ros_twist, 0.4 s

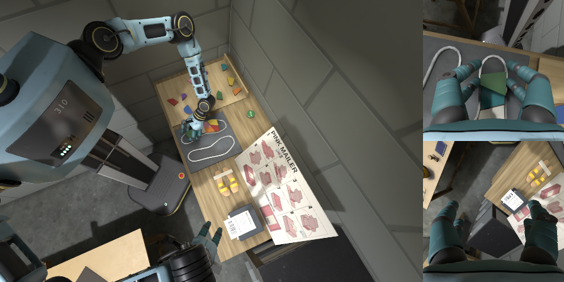R 552 -112 358, 0 0 -100, 0 100 0, 112, tips 19 -66 131, 19 66 131, -19 66 131, -19 -66 131. L 234 268 51, -29 -51 -81, -87 49 0, 39, tips 19 28 130, 19 -27 131, -19 -31 131, -19 31 131. Base. Camera 561 -11 975, -20 30 -93, 89 45 -5

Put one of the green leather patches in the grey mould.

right_twist: {linear: {x: 0.000, y: 0.000, z: 0.000}, angular: {x: 0.00, y: 0.00, z: 0.00}}
right_gripper: {position: 0.112}
right_thumb: {thumb_x: 0.000, thumb_y: 0.000, thumb_z: 0.000}
right_index: {index_x: 0.000, index_y: 0.000, index_z: 0.000}
right_middle: {middle_x: 0.000, middle_y: 0.000, middle_z: 0.000}
right_ring: {ring_x: 0.000, ring_y: 0.000, ring_z: 0.000}
left_twist: {linear: {x: 0.003, y: 0.001, z: -0.016}, angular: {x: 0.00, y: 0.00, z: 0.00}}
left_gripper: {position: 0.038}
left_thumb: {thumb_x: 0.000, thumb_y: 0.000, thumb_z: 0.000}
left_index: {index_x: 0.000, index_y: 0.000, index_z: 0.000}
left_middle: {middle_x: 0.000, middle_y: 0.000, middle_z: 0.000}
left_ring: {ring_x: 0.000, ring_y: 0.000, ring_z: 0.000}
cmd_vel: {linear: {x: 0.000, y: 0.000}, angular: {z: 0.000}}
